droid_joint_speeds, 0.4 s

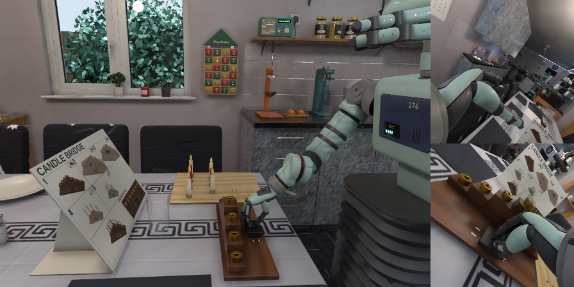R joints 39 11 -47 99 28 -108 95, 486 -1 45, 9 0 -100, 99 -5 9, 7, tips 12 30 103, 20 49 106, 5 50 105. L joints 14 77 34 138 68 -85 156, 453 357 505, 85 -51 -15, -52 -85 -4, 81, tips 13 10 103, 18 -89 104, 3 -89 105. Torso joints 233. Base. Camera 637 672 464, -5 -96 -26, -100 5 2

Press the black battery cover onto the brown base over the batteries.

[0.01, 0.01, 0.03, 0.10, 0.08, -0.11, 0.02, 0.87, -0.004, -0.037, 0.010, 0.001, 0.029, 0.008, 0.001, 0.026, 0.008, -0.01, 0.00, 0.02, 0.02, 0.01, -0.01, 0.01, 0.00, 0.000, 0.000, 0.000, 0.000, 0.000, 0.000, 0.000, 0.000, 0.000, 0.002, 0.000, 0.000, 0.000]
